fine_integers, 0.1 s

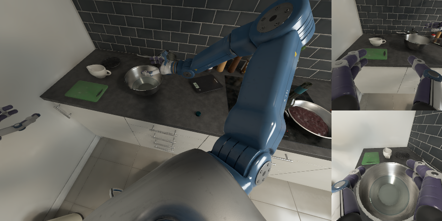R 670 -258 1130, 80 56 -20, 58 -81 7, 92, tips 0 -58 146, 12 51 147, -12 51 147. L 619 301 1150, 69 -69 -22, -71 -70 -2, 92, tips 0 58 146, 12 -52 147, -12 -52 147. Camera 140 -37 1505, 48 -31 -82, -53 -85 1
66955,-25836,112985,-20785,-7406,-17358,9184,0,-5753,14565,1151,5141,14664,-1151,5141,14664,61946,30134,114998,19692,-8449,15898,9234,0,5757,14574,1151,-5187,14668,-1152,-5187,14668

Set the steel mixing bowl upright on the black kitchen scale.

70256,-28333,114042,-22077,-6478,-16055,7520,0,-5053,14565,1151,3941,14664,-1151,3941,14664,64934,26990,116676,20336,-7963,14166,7548,0,5057,14574,1152,-3987,14668,-1152,-3987,14668
